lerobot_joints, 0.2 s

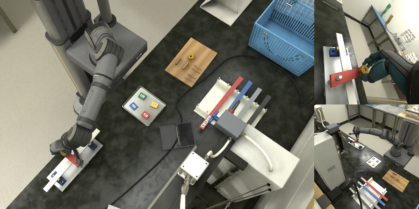R joints 21 47 -55 68 1 73 80, 280 -463 57, 1 0 -100, -80 -60 -1, 23, tips 11 22 104, 20 57 105, 5 57 105. Torso joints 518. Base. Camera 726 -457 1222, -23 29 -93, 79 61 0
{"j1.pos": 21.4, "j2.pos": 46.6, "j3.pos": -55.0, "j4.pos": 68.3, "j5.pos": 0.6, "j6.pos": 72.8, "j7.pos": 79.5, "grip.pos": 28, "thumb_x.pos": 11.4, "thumb_y.pos": 21.9, "thumb_z.pos": 104.3, "index_x.pos": 20.2, "index_y.pos": 57.0, "index_z.pos": 104.9, "middle_x.pos": 4.5, "middle_y.pos": 57.1, "middle_z.pos": 105.3, "t1.pos": 518.0, "forward.pos": 0.0, "left.pos": 0.0, "turn_left.pos": 0.0}

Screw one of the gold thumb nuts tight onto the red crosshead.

{"j1.pos": 17.7, "j2.pos": 33.1, "j3.pos": -52.0, "j4.pos": 85.8, "j5.pos": -4.9, "j6.pos": 49.7, "j7.pos": 57.4, "grip.pos": 29, "thumb_x.pos": 12.7, "thumb_y.pos": 22.4, "thumb_z.pos": 104.0, "index_x.pos": 20.8, "index_y.pos": 57.8, "index_z.pos": 104.8, "middle_x.pos": 4.5, "middle_y.pos": 57.5, "middle_z.pos": 105.0, "t1.pos": 518.1, "forward.pos": 0.0, "left.pos": 0.0, "turn_left.pos": 0.0}
